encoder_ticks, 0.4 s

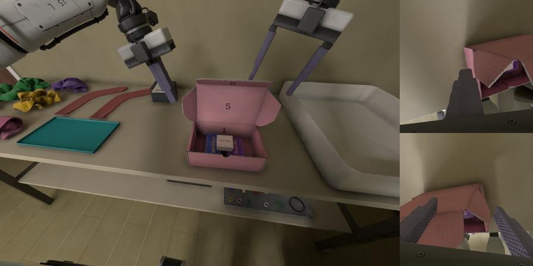R joints 117 19 -95 50 -61 102 -125, 561 -130 226, -1 22 -98, -32 -93 -20, 100. L joints 108 37 -85 76 -65 94 -134, 525 154 176, 1 -34 -94, 3 -94 34, 0. Torso joints 195. Base. Head 9 43. Camera 152 12 389, 72 11 -68, 15 -99 0
3381,2265,965,2621,1351,3214,623,100,3278,2473,1075,2914,1312,3121,520,0,195,0,0,2048,2146,2538

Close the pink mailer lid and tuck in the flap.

3347,2307,960,2702,1335,3164,644,104,3277,2473,1075,2914,1312,3121,520,0,195,0,0,2048,2146,2538
